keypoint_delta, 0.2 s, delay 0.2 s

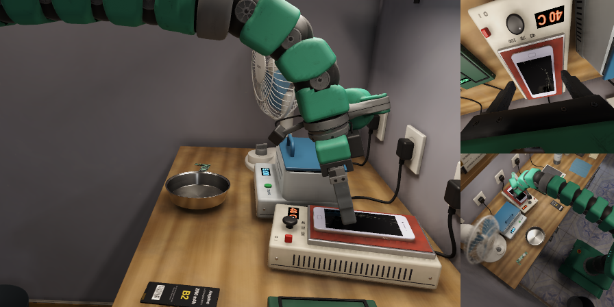R 199 300 607, 31 95 -5, 17 0 98, 93. Camera 405, 1 34 94, 100 -3 0

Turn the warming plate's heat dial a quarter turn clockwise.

R459494500442513555427513466
